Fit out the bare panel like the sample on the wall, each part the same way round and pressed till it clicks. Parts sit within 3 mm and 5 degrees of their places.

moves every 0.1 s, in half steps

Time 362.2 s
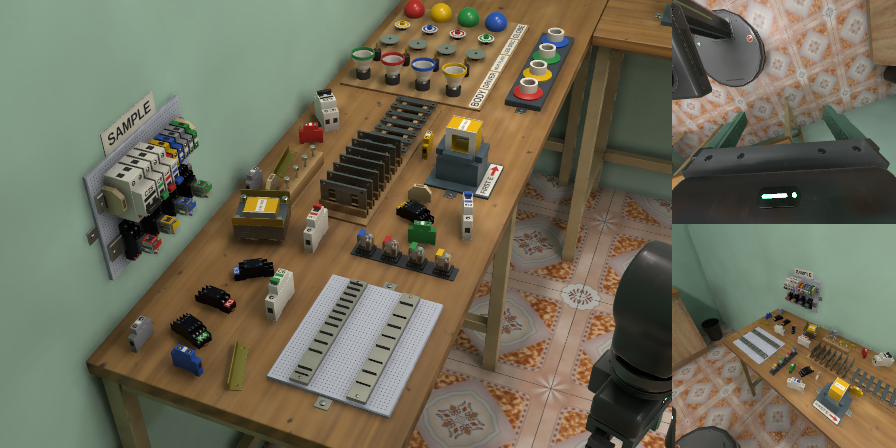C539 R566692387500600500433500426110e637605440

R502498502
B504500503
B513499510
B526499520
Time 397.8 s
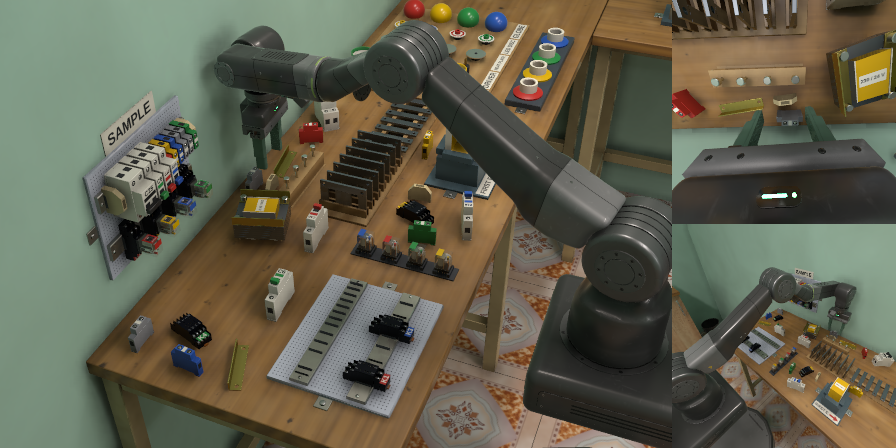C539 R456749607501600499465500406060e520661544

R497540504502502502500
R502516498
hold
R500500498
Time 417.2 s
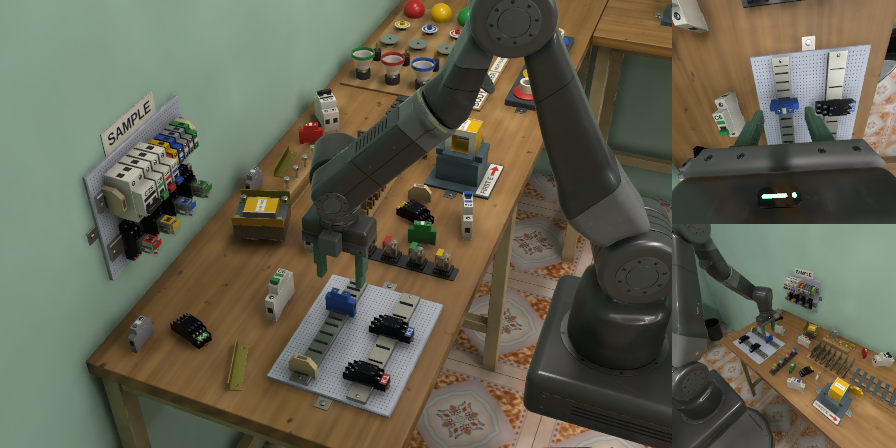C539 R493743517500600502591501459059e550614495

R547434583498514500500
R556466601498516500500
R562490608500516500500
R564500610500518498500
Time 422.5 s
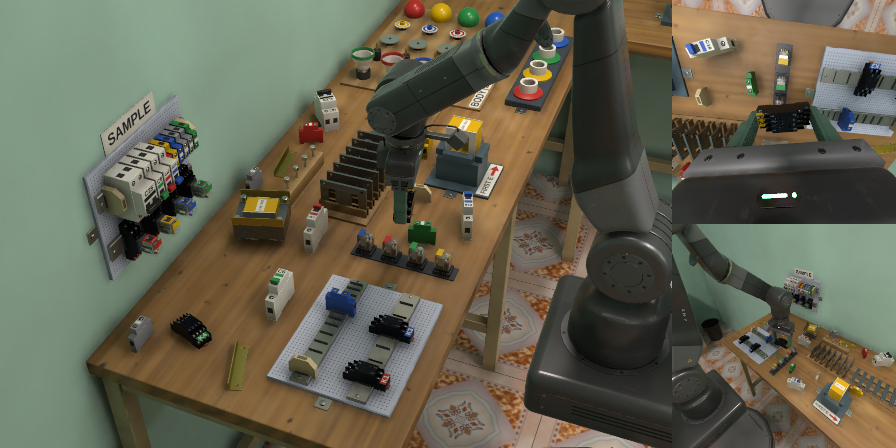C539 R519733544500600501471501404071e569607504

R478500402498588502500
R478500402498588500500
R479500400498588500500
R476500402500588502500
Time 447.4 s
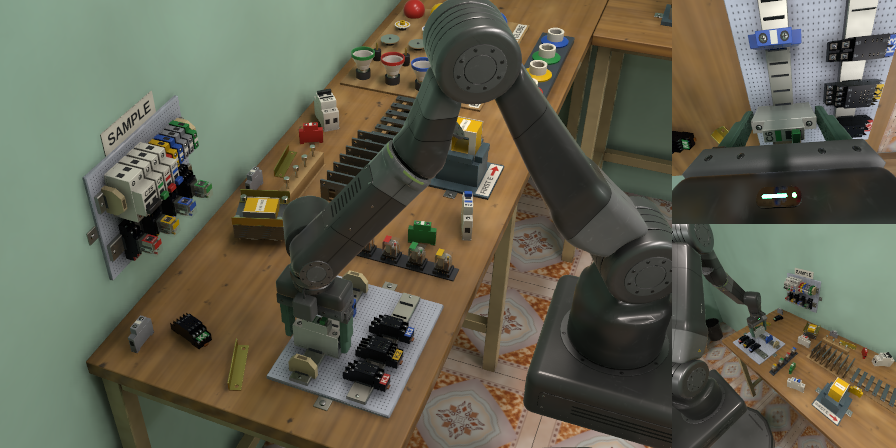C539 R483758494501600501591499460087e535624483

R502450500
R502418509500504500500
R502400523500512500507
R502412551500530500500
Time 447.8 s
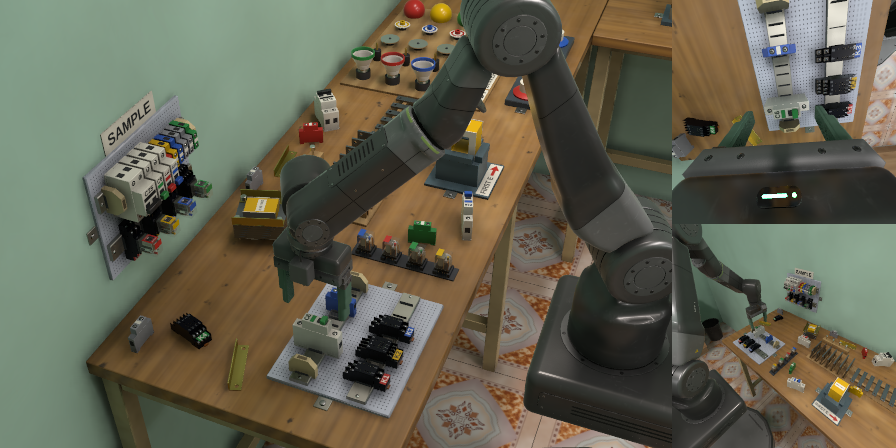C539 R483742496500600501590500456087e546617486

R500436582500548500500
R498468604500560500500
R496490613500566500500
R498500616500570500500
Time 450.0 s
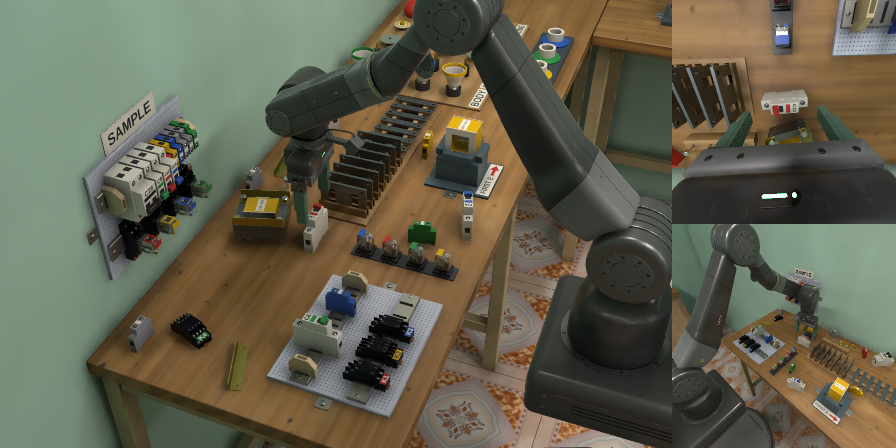C539 R479748567500600500466500406094e534630522

R500574498
R502560498
R502536498500500502460
R502516498500500502460
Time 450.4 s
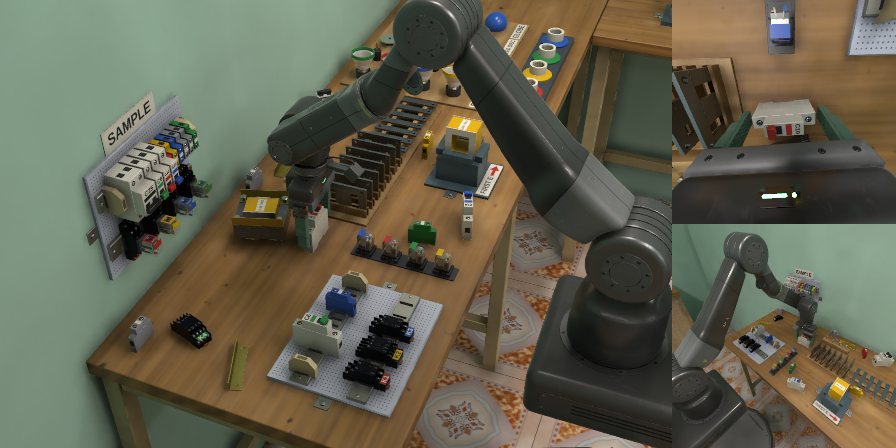C539 R479761567500600500466500406094e529636525

R502506498500500500460
hold
hold
R500498500500500500460
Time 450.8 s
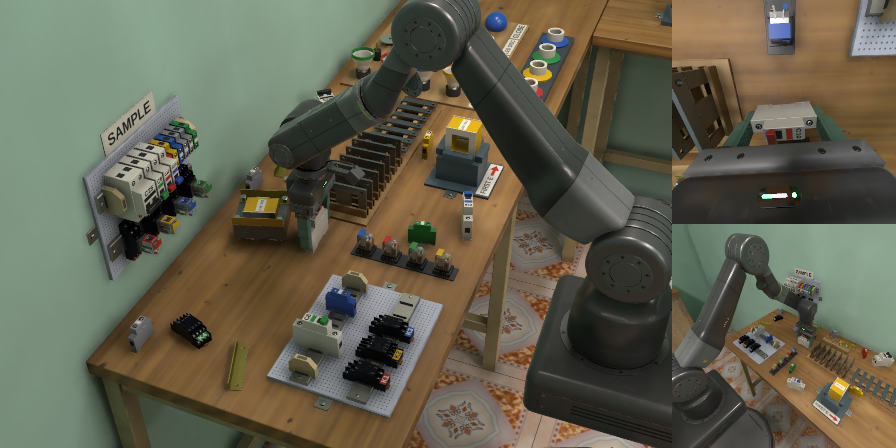C539 R479762567500600499466500406080e528637525

R500498500500500500490
R502498500500500500490
R502498498502500500490
hold
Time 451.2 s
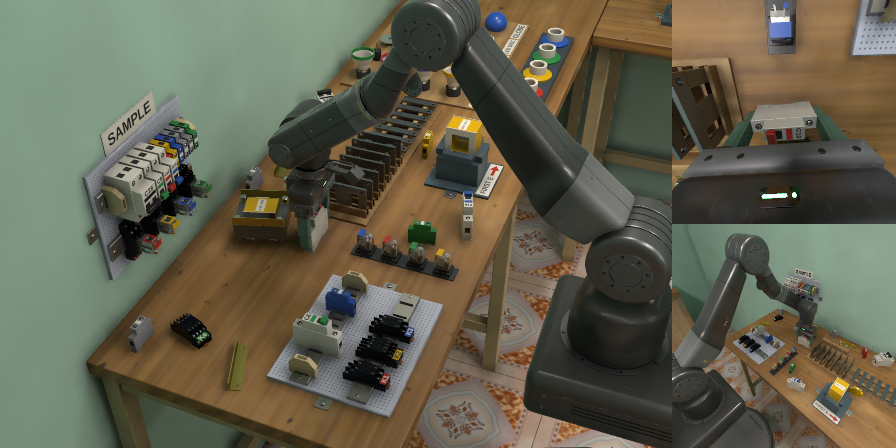C539 R479762567500600500466500406079e528637525

hold
hold
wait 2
R502474500
R502446500
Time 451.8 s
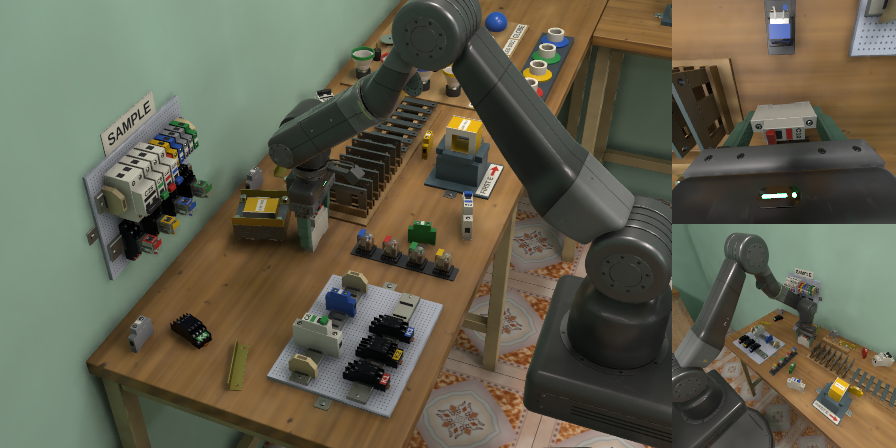C539 R479760567500600500466500406079e529636525

R502412498
R501390494500504500500
R503386474498516500500
R503402452498532500500
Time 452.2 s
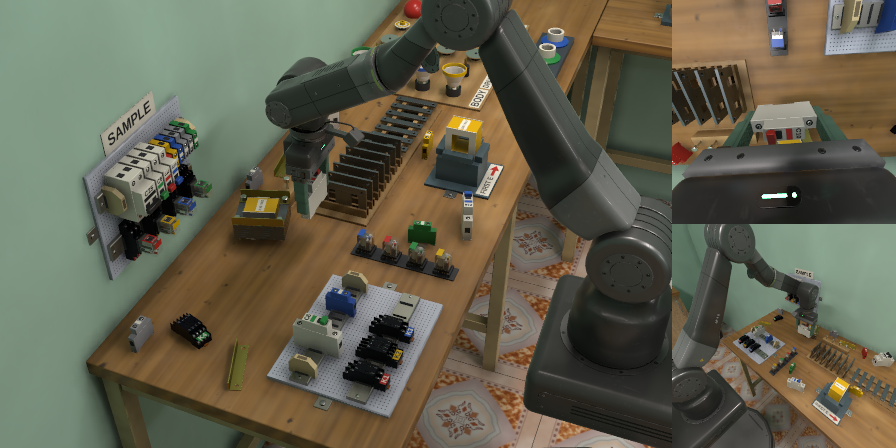C539 R480738565500600500461500408079e539625519

R506436420500554500500
R509470394500572500500
R509488382500580500500
R509496380498582500500
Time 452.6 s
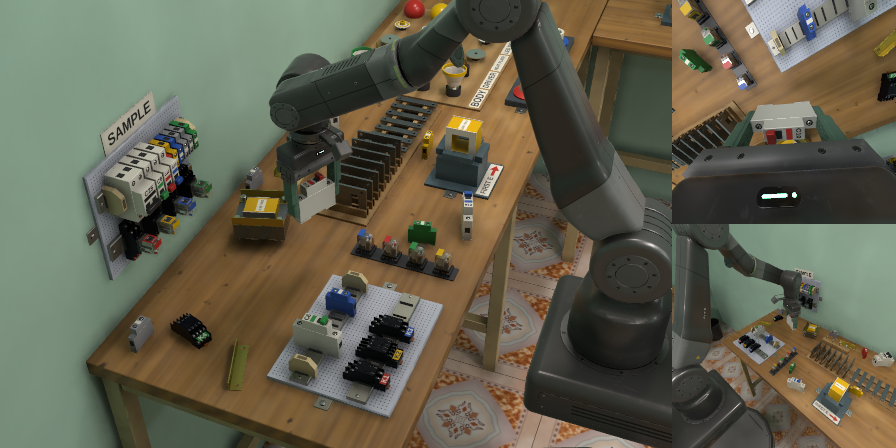C539 R481729543500600501421500439079e547617506

R509500380498584502500
R509500380498584502500
R509500382498582500500
R510502386498580500500
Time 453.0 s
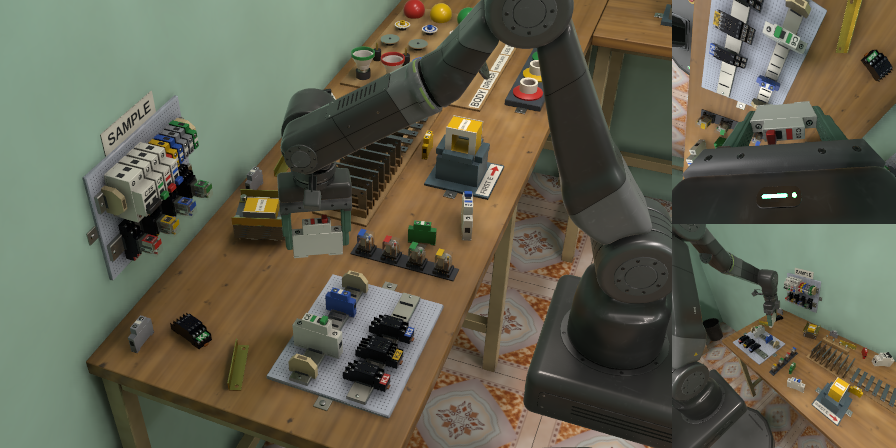C539 R483730517500600500400500498079e552613495

R509516402498570500500
R507530424500554502500
R505536456500532502500
R503532482498514500500
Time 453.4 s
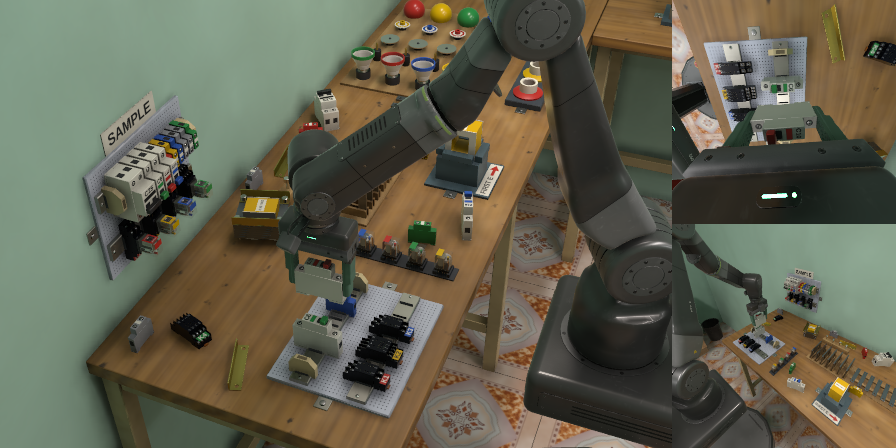C539 R485735500499600500407499538079e552613488

R503518496
hold
hold
hold
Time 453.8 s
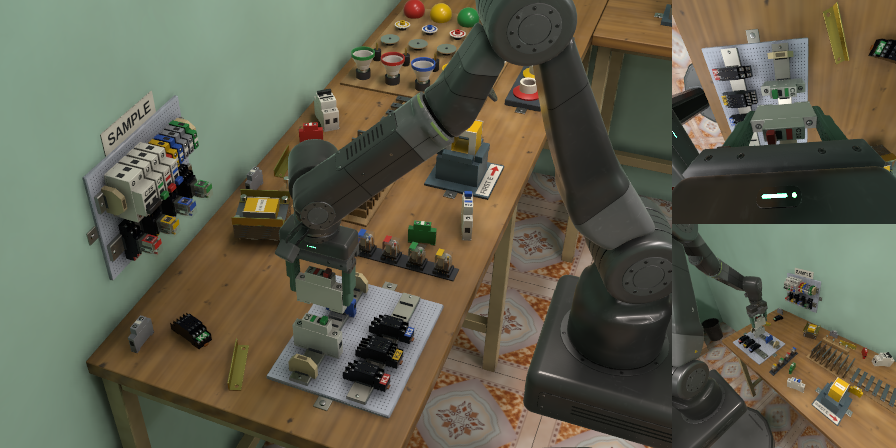C539 R485738499500600500408500540079e550614487

hold
R500524502
R500552502
R502570500
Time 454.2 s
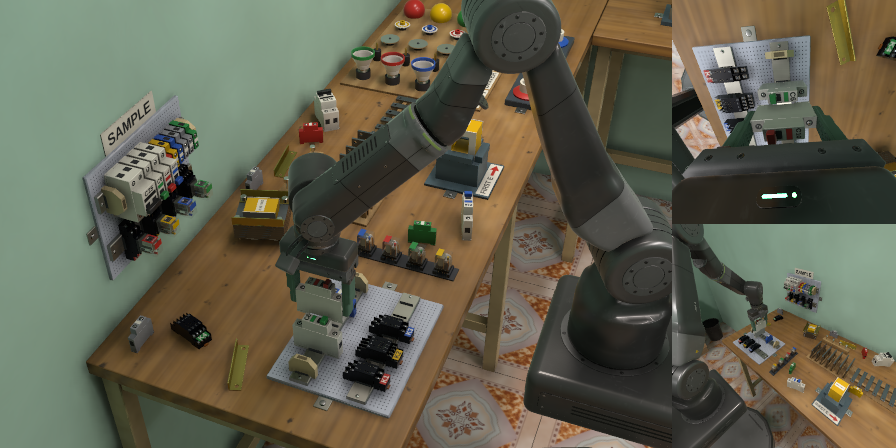C539 R485746499500600500408500540079e546617487

R502574500500500502500
R502560500
R502538500
R504524501
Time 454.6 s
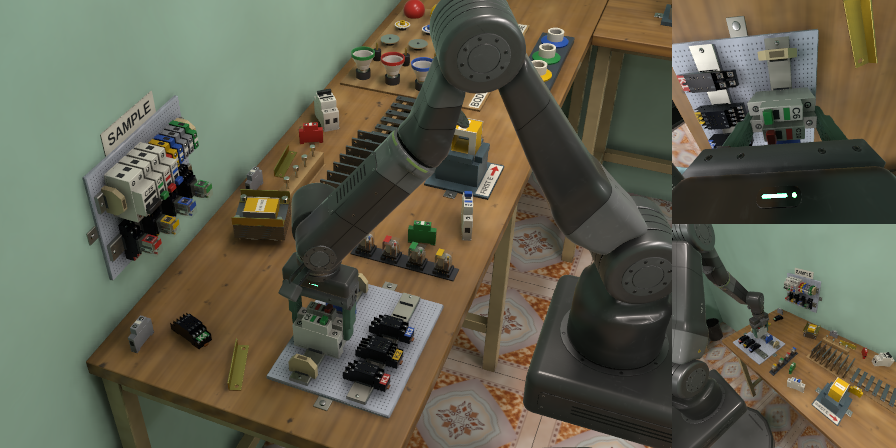C539 R484757499499600499408500540079e537623487

R504522501
R502520500
R502526500
R502528500
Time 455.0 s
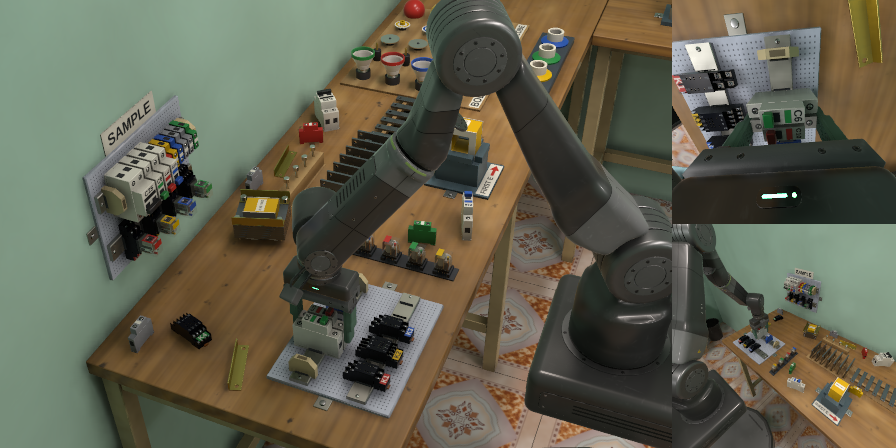C539 R485759499500600500408500539079e535624486

R502526500
R502520500
R502510500
R502500500
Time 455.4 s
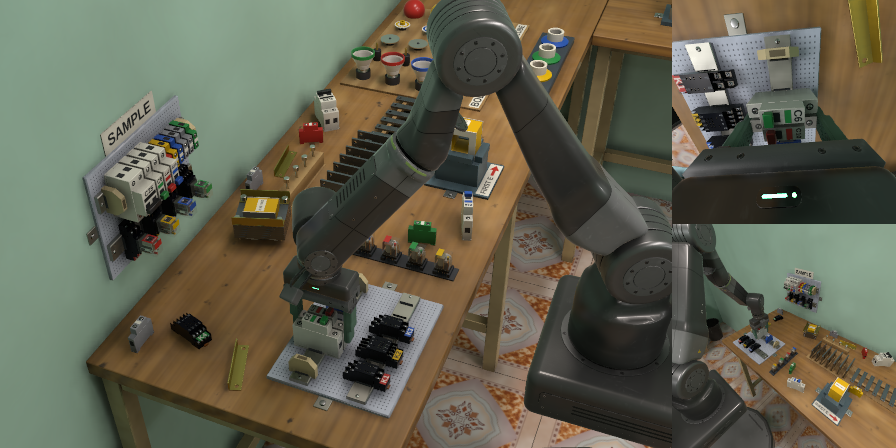C539 R485759499500600500408500539079e535624487

R502492500
hold
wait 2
R502494500500500500510
R502496500500500500508
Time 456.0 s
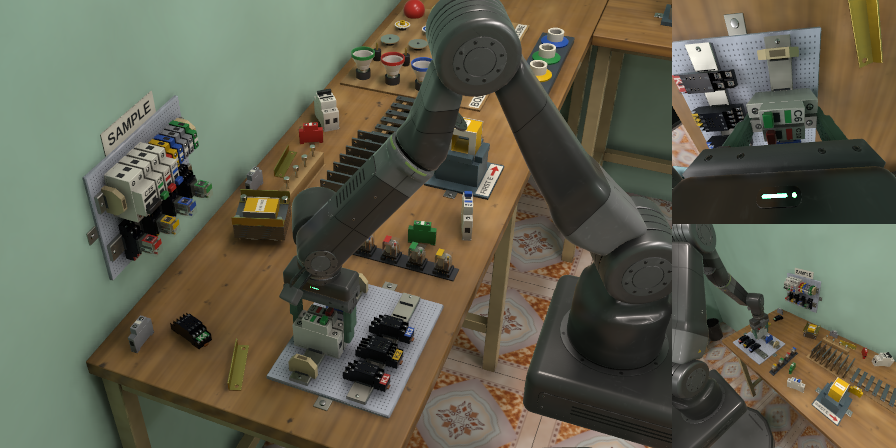C539 R485759499500600500408500539079e535623486

hold
hold
R502500500
hold
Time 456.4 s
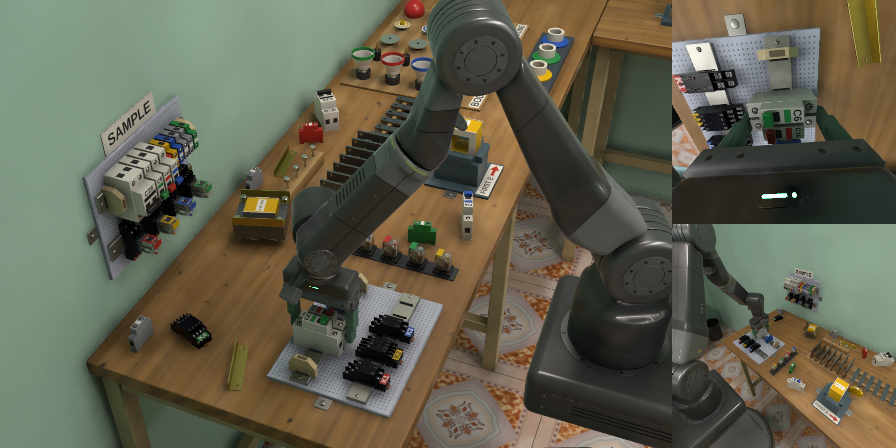C539 R485759499500600500408500539087e535623486

hold
hold
R502474500
R504444503500502502500
R508412512500504502500
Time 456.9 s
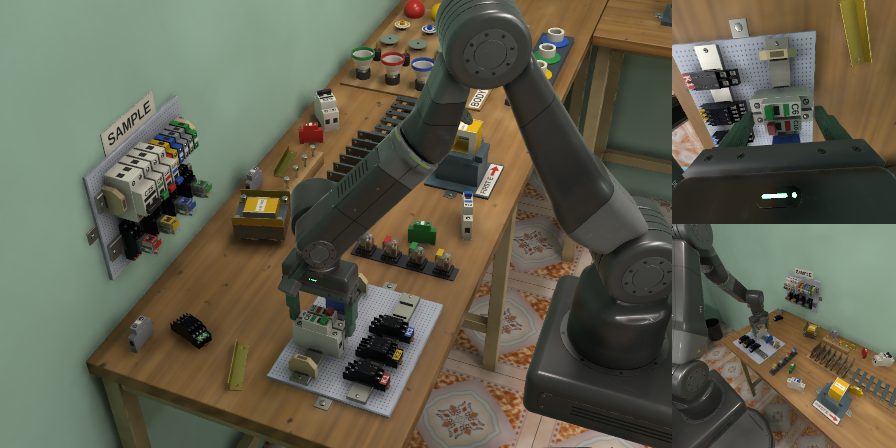C539 R485753499499600500408499540087e540620487

R515396529500508500479
R527414562500520498500
R537444591500528498500
R542474608500534500500
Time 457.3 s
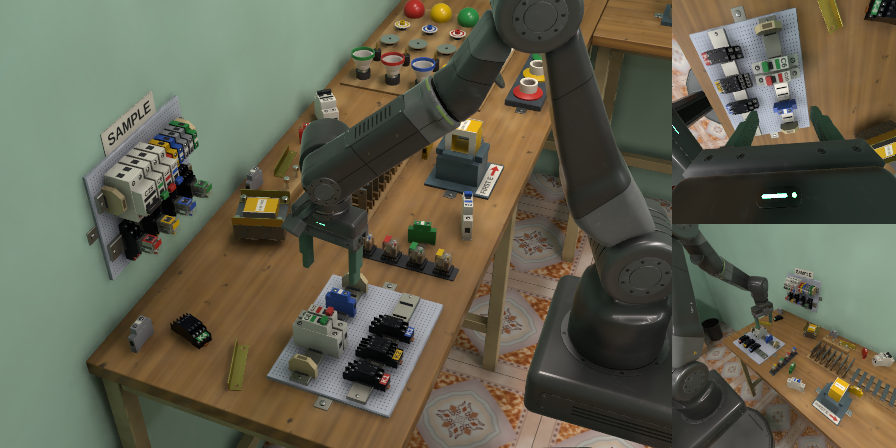C539 R490735512499600500415500552067e554612493

R545492615500536500500
R546500617500536500500
R548500617502536500500
R548500617502536498500
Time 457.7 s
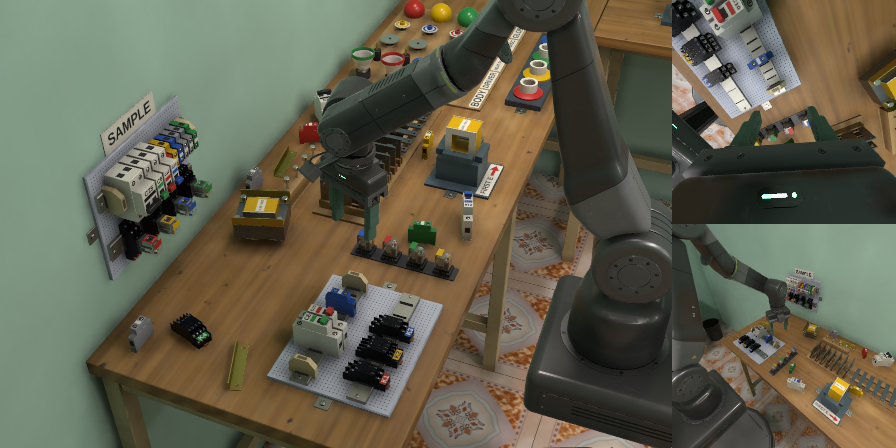C539 R498734535499600499430500571066e558611504

R546502617500536498500
R546502617500538498500
R546502617502538498500
R546500617502536500500
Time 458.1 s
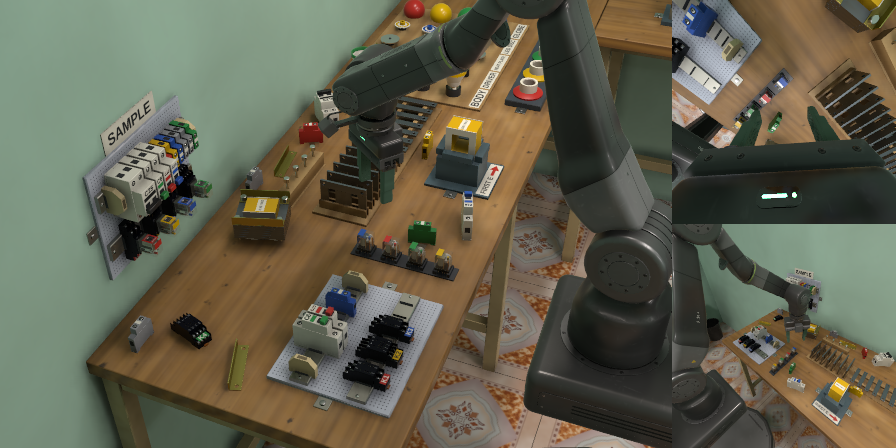C539 R509734564500600500456500590066e558613516

R547500615502536500500
R547500615502536498500
R547500615502536498500
R546500617500536500500
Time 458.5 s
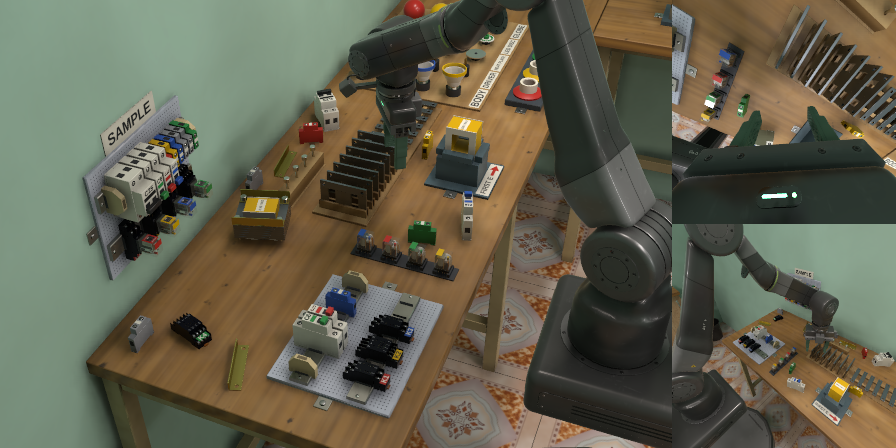C539 R519734590500600500482500598066e559618529

R547500615500536500500
R545500615502536498500
R545500613502536498500
R546506611502536500500
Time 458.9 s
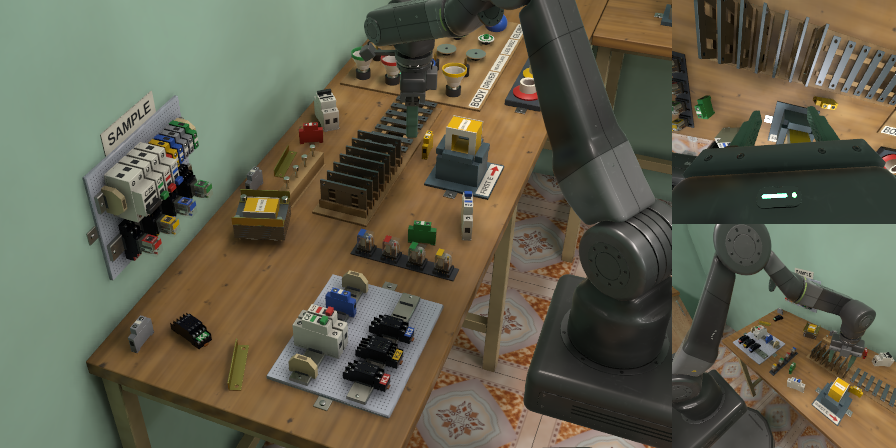C539 R528734617500600500511500599066e560626545

R544516606502534500500
R536544587500528500500
R527568562500520500500
R514562531502510500500
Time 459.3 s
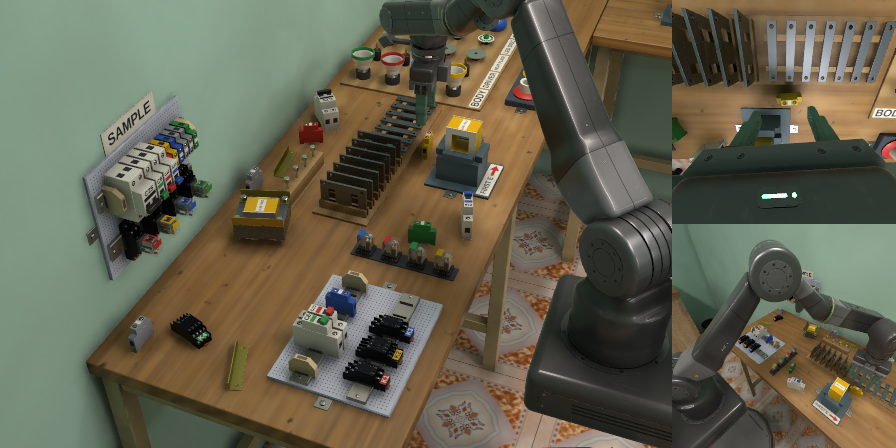C539 R536744637500600499532501595066e560638561

R504542509
R500520498
hold
hold
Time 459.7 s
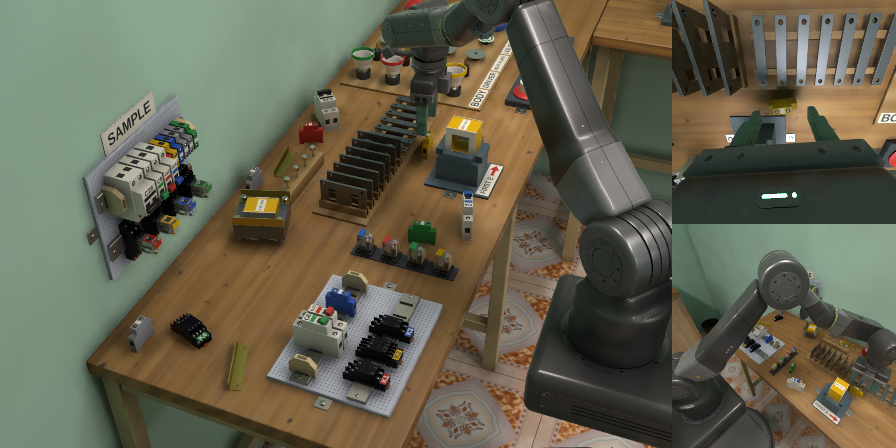C539 R536750638500600500533500594066e560641563

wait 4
R501496496
hold
R499498496
hold
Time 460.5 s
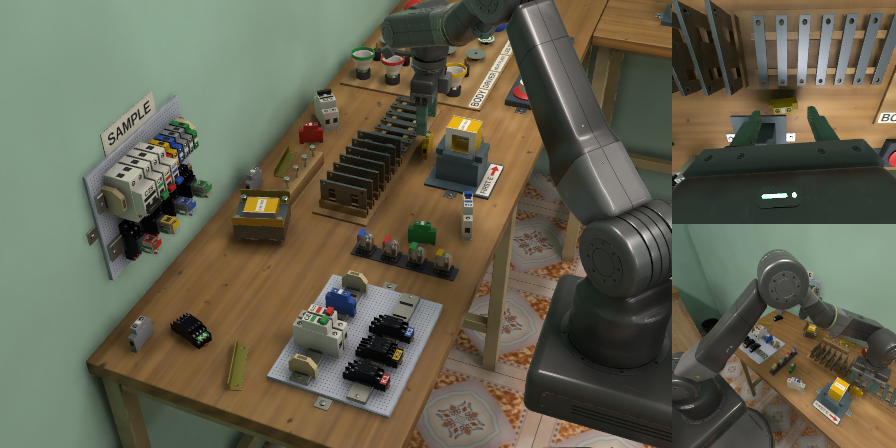C539 R536749638500600500533500594066e559641563

hold
R501516496
R501536494500496498500
R501552496
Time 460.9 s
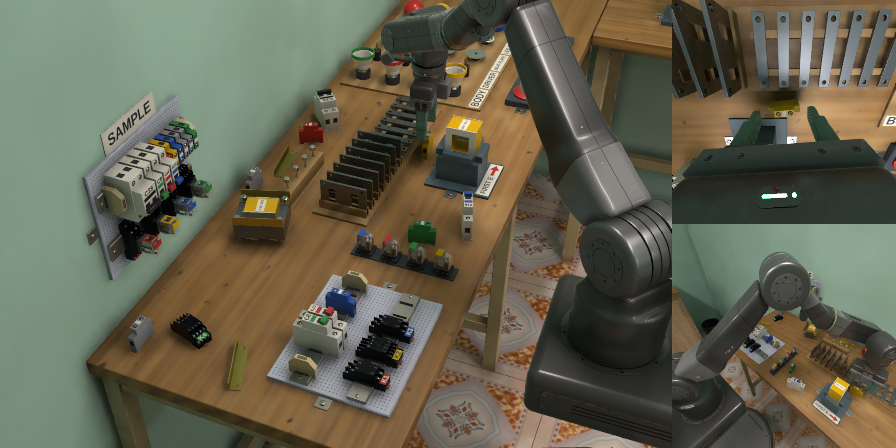C539 R536752638500600500533500595066e558643564

R501554496
R501544496
R500528498502500502460
R500514498500500502460
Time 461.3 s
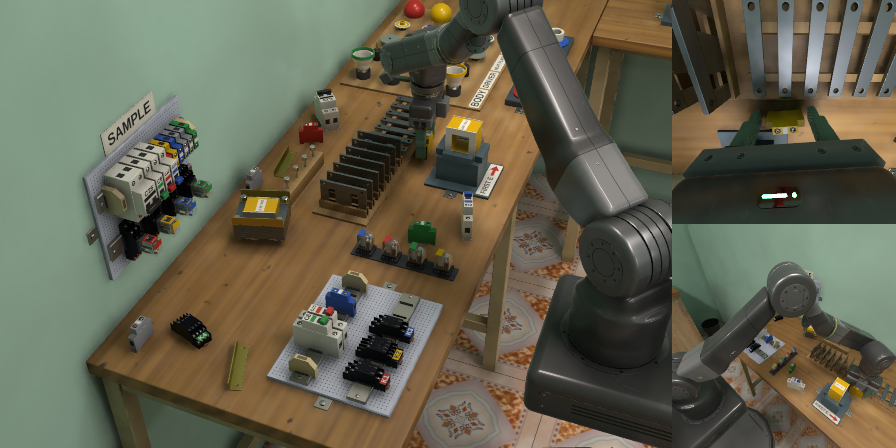C539 R536764637500600500531500595066e557647567

R502504498500500500460
hold
R501498496500500500460
R500498498500500500490
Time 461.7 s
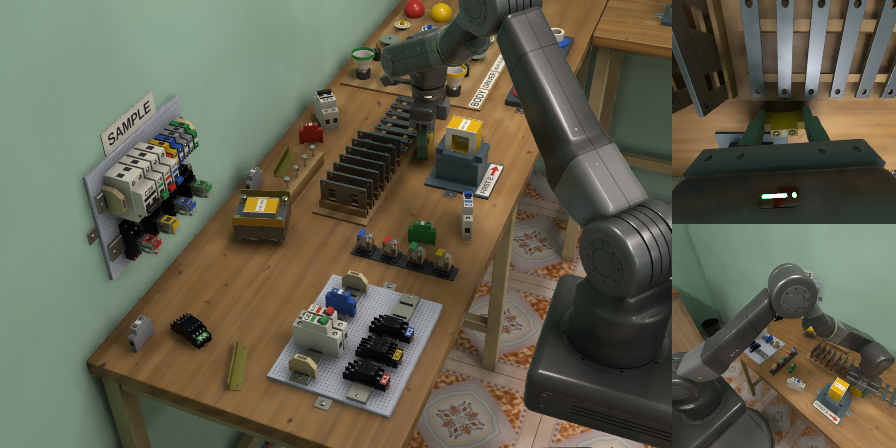C539 R536765637500600500531500595051e557648568

R500496498500500500490
R500496498500500500490
hold
hold
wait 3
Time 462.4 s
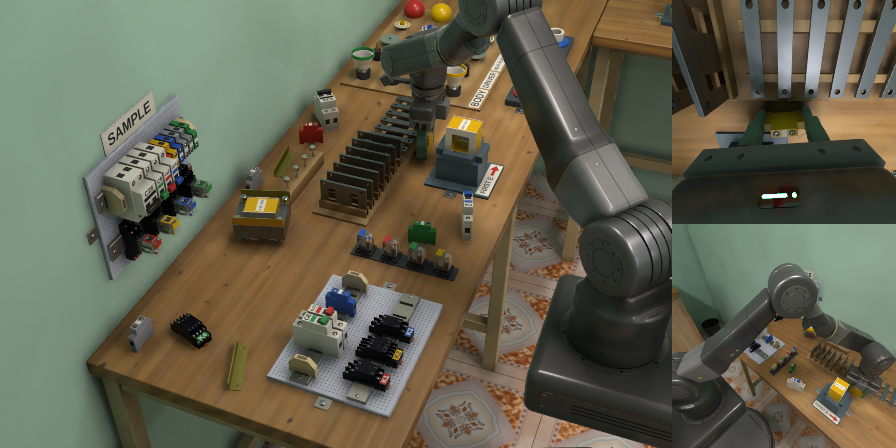C539 R536764638500600500531500595051e557648568

R501474496
R501446496
R501412496
R500390492500498500500
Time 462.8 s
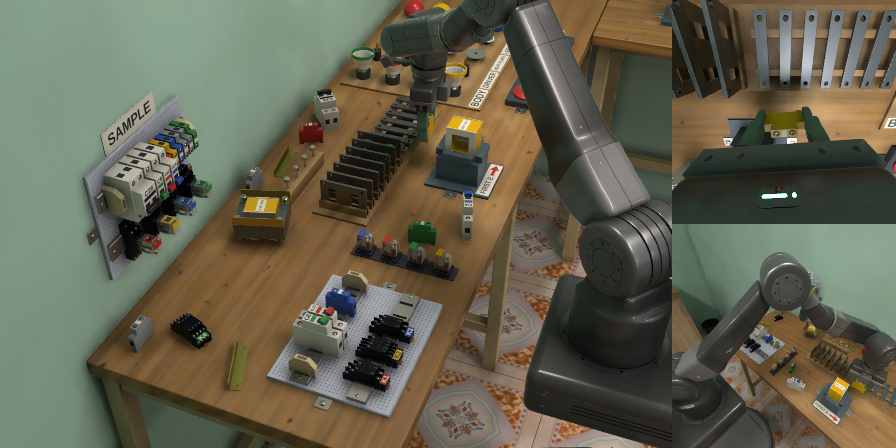C539 R536750637500600500531500595051e559642564

R491386472500490500500
R480400447500482500500
R469436419500474500500
R463468397500466500500
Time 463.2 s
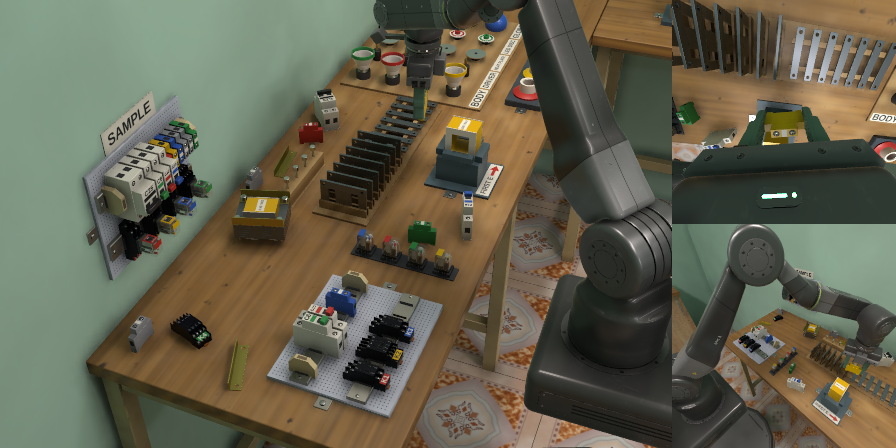C539 R532733626500600500519500598051e561629550

R459488386500462498500
R457496384498462498500
R457500386498462500500
R459498386500462502500
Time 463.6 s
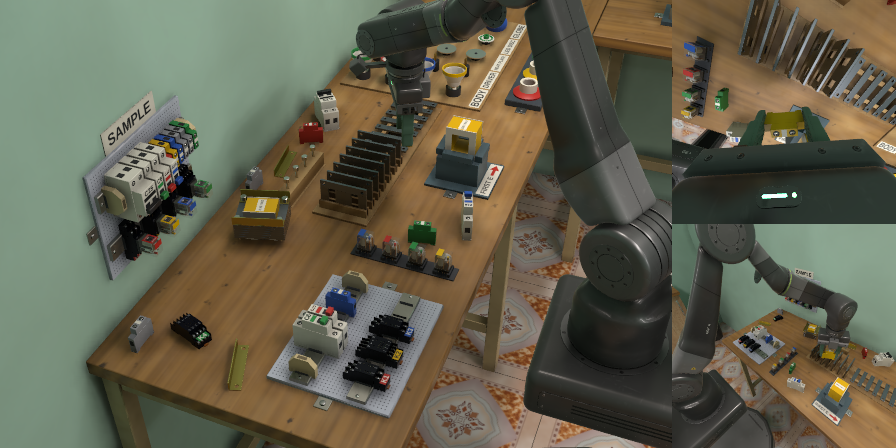C539 R522732598501600501485500599051e560620535

R459498384500462500500
R457498386498462500500
R457498386498464500500
R459498386500464500500
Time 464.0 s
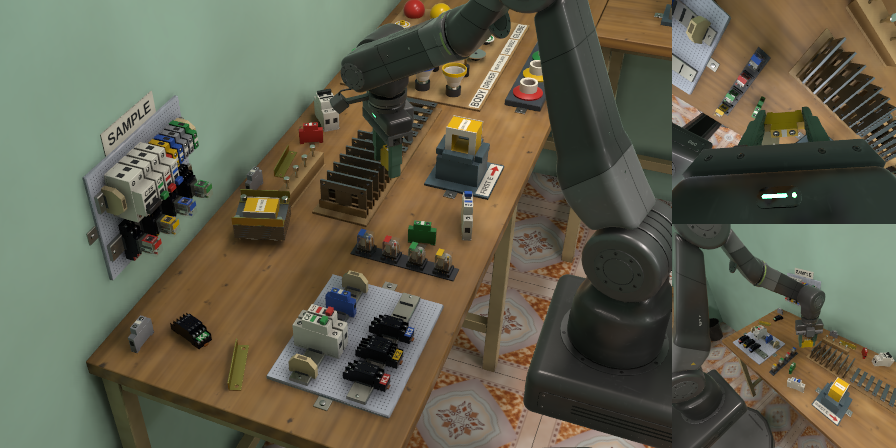C539 R513732576501600501461500592051e559614520

R459498386500462500500
R457498386498462500500
R457498388498462500500
R457498388500462502500
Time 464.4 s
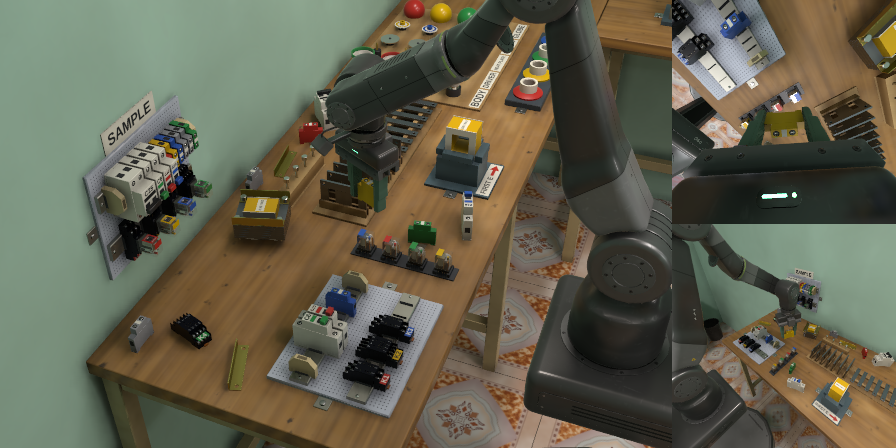C539 R503732547501600501433500574051e559612508

R457498386500462502500
R459500386498462500500
R459506388498464500500
R458518394500464500500
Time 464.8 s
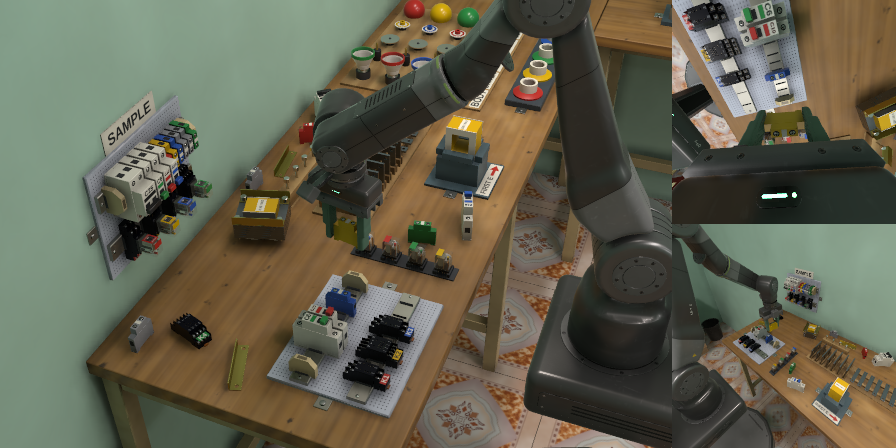C539 R494733522501600502414500552051e557611497

R466546414500470500500
R477568439498480502500
R488562469498490502500
R496542489
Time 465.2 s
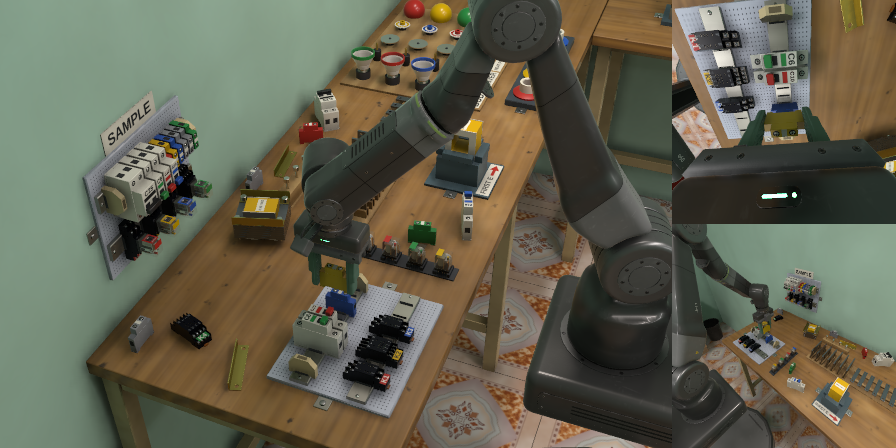C539 R490745510501600502408500539051e547616492

R500520498
hold
hold
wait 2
R504500503
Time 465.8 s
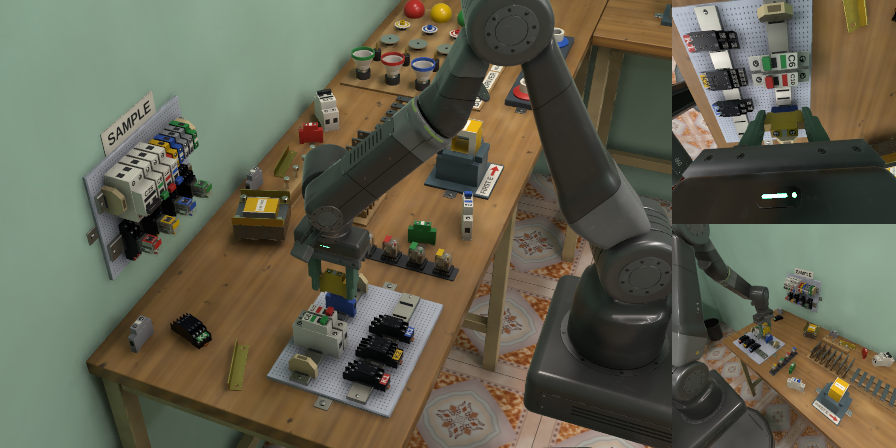C539 R489747510500600502408500540051e545617492

hold
R504500503
hold
hold
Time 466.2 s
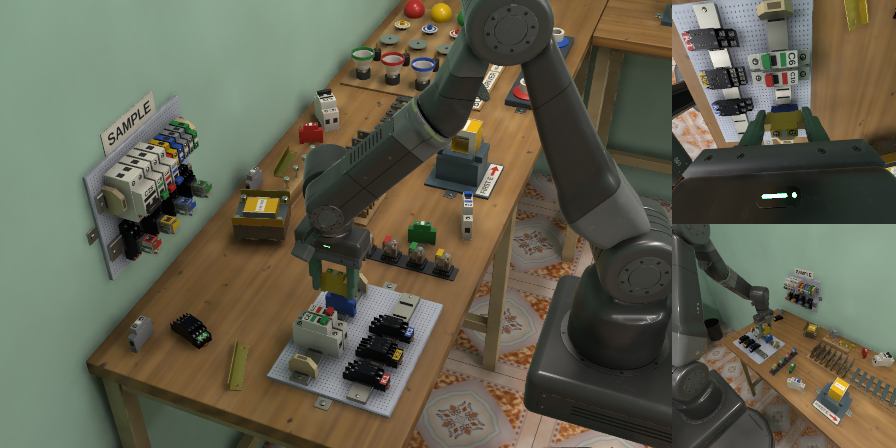C539 R490747511500600502408500540051e545617492

hold
R502518500
R500538498
R500548498
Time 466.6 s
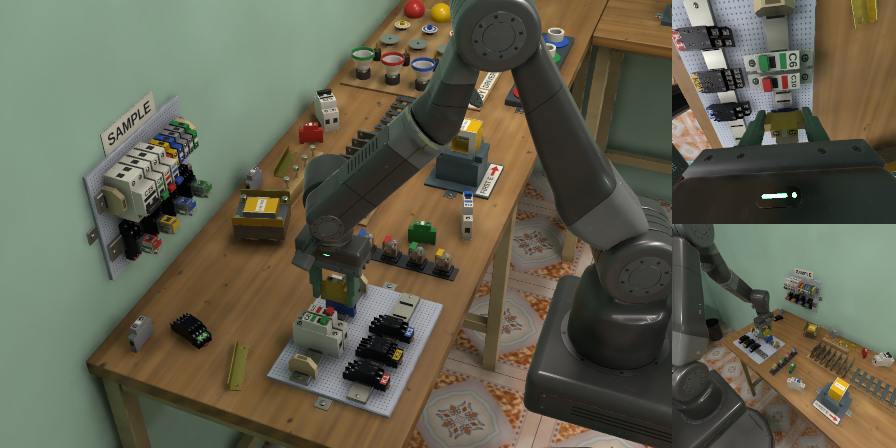C539 R489753510501600502408500540051e542619492

R502548500
R502538500
R502524500
R502520500
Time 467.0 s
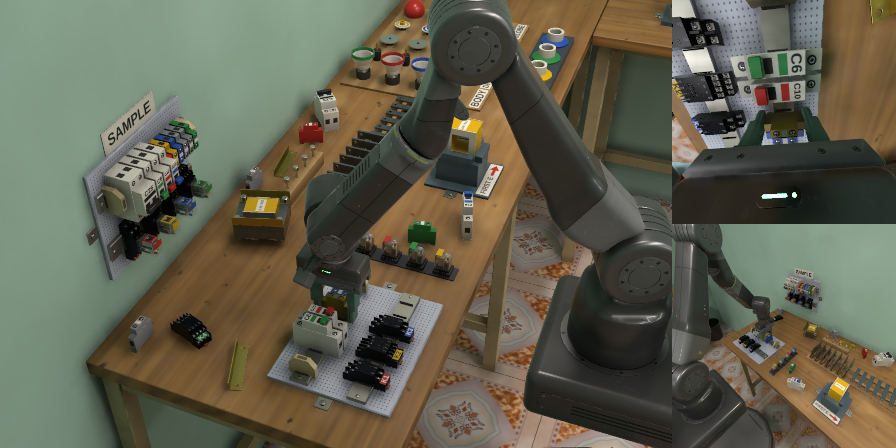C539 R490761511501600502408500540051e535623492

R502518500
R502520500
R502526500502500498500
hold
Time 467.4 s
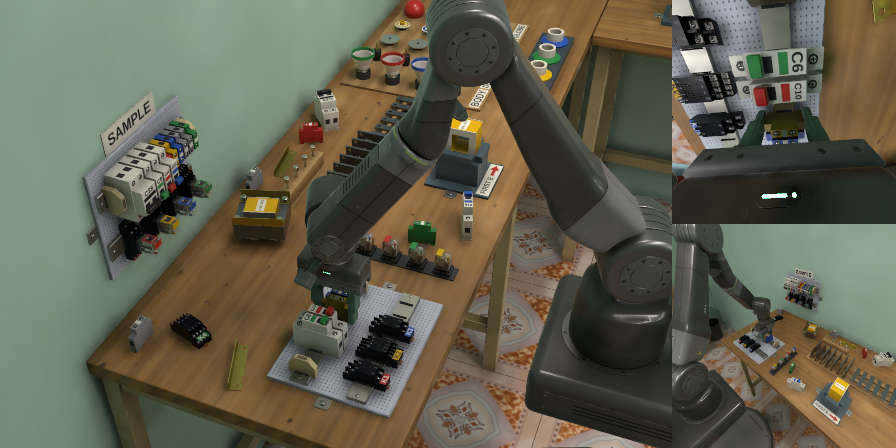C539 R490761511500600501408500540051e534624493

hold
R502518500
R502510500
R502500500
R502492500
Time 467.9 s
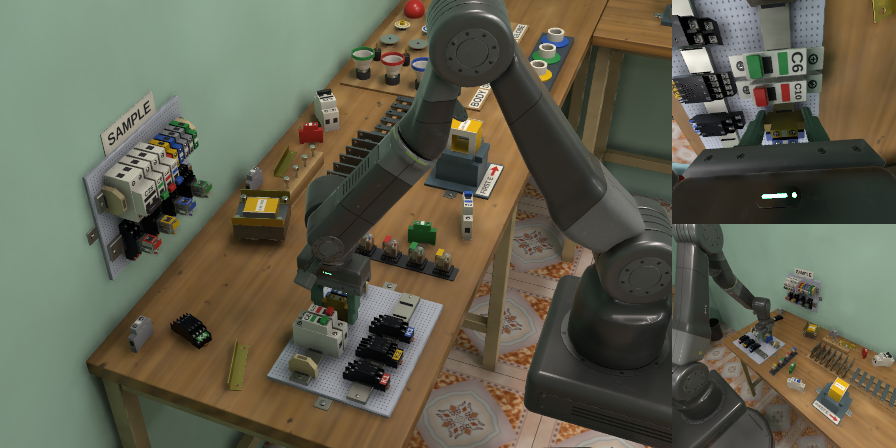C539 R490761511500600501408500540051e535624493

R502490500
hold
hold
R500494500502500498510
R500496500502500498508
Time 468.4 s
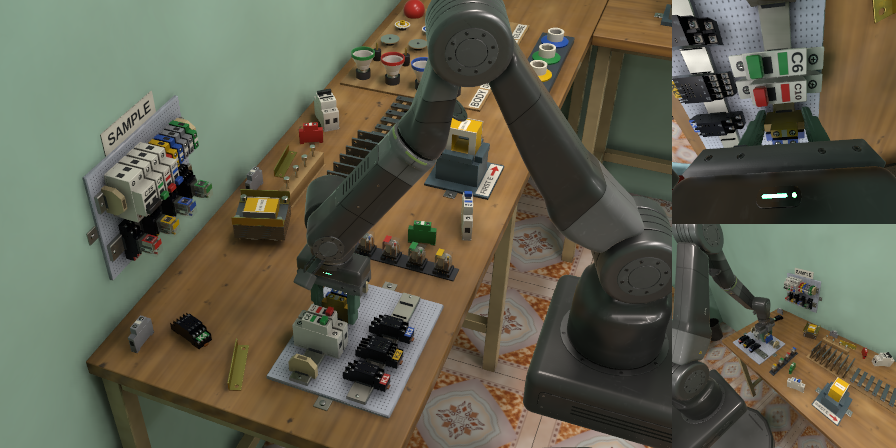C539 R490761511501600501408500540051e535624493

hold
hold
hold
hold
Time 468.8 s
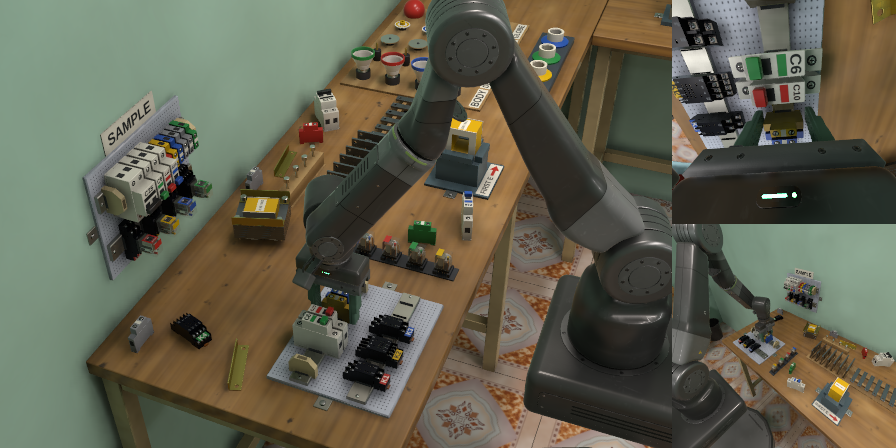C539 R489761511501600502408500540059e535624492

hold
hold
R504474499
R502446498
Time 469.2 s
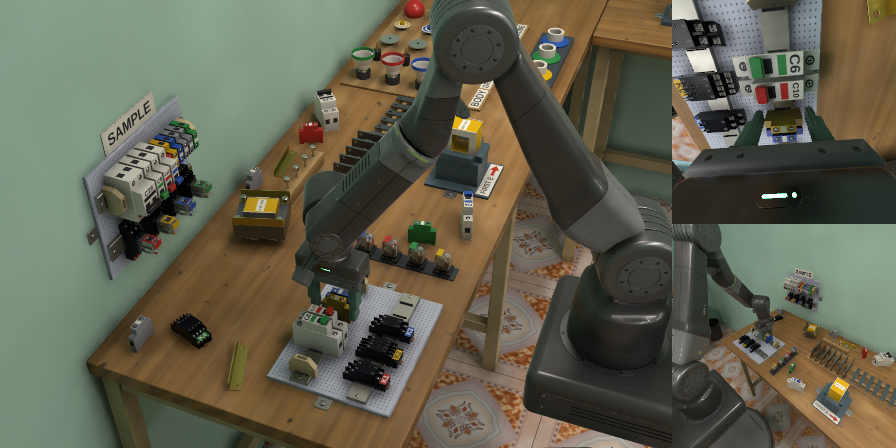C539 R490757510501600502408500540059e536623492

R494420497500494500500
R479408494502482500517
R450432484502460500500
R419470476502438498500
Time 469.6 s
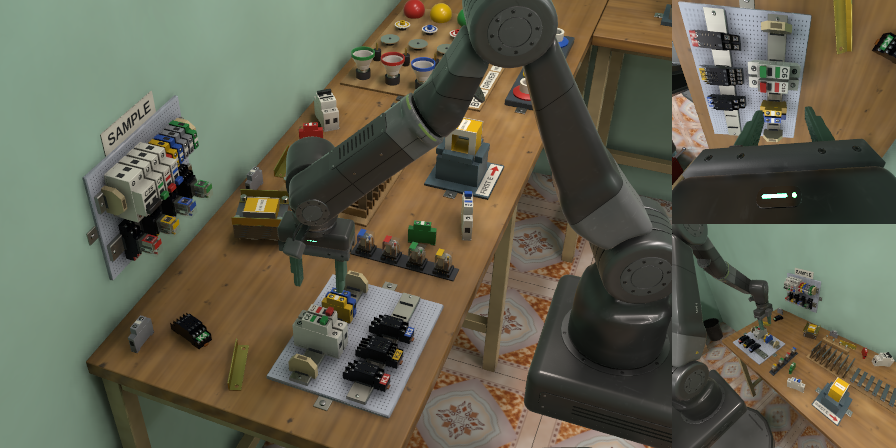C539 R481741508500600503402500518059e545617491

R398498470504424499500
R388508466504416501500
R386510466504414503500
R387510464504414503500
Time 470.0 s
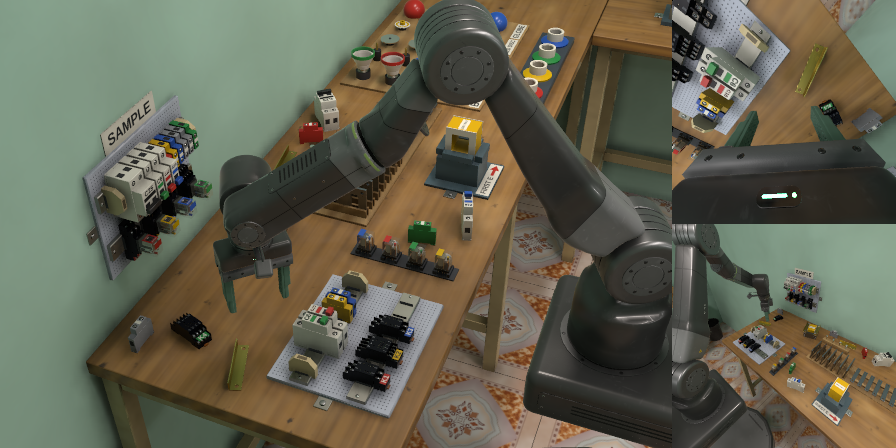C539 R456743500497600506410500455076e532626486

R387510464504414503500
R386510468503416505500
R385514482503428505500
R386516498501444504500
